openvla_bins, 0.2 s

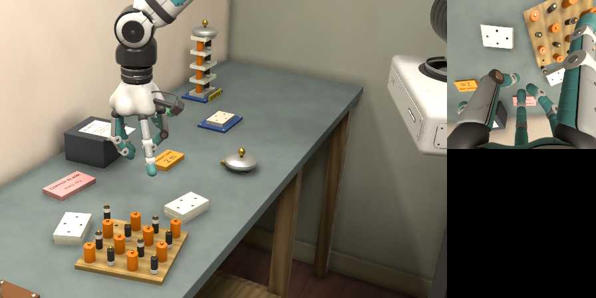R -171 3 1204, -5 90 43, -100 -3 -5, 19, tips 0 -19 146, 111 -36 131, 10 13 146, -10 14 146, -111 -36 131. Camera 673, 5 -90 -43

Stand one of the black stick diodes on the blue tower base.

120 139 125 128 147 136 34 128 128 128 128 128 128 128 128 128 128 128 128 128 128 128
